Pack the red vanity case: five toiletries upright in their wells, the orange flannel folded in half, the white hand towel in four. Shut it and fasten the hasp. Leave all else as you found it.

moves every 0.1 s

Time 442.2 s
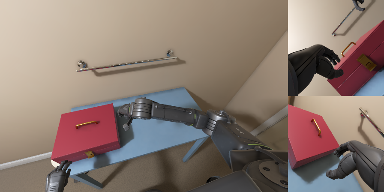C546 R477625334494600506428491569049t513508604i520570605m505570605r492534555l482533550e571597310 L416647286480568570504572431020t513478605i520445606m505444605r491466555l482467550e400595180

Re502497502
hold
hold
hold
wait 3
L502499498
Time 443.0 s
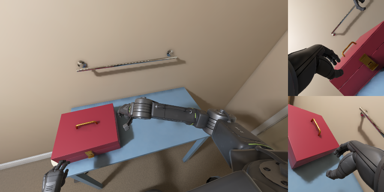C546 R477625334494600506428492569049t513508604i520570605m505570605r492534555l482533550e572596310 L415644285480571568503570428020t513477605i520445606m505444605r491466555l482467550e398592179

L503498496
hold
hold
hold
hold
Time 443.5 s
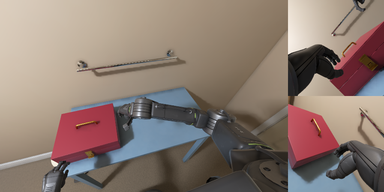C546 R477625334494600506428492569049t513508604i520570605m505570605r492534555l482533550e571596310 L416644284480570568503570429020t513477605i520445606m505444605r491466555l482467550e398591179

hold
hold
hold
hold
hold
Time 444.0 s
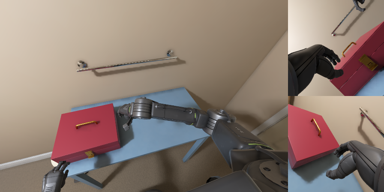C546 R477625334494600506428492569049t513508604i520570605m505570605r492534555l482533550e571596310 L416644284480570568503570429020t513477605i520445606m505444605r491466555l482467550e398591179

done
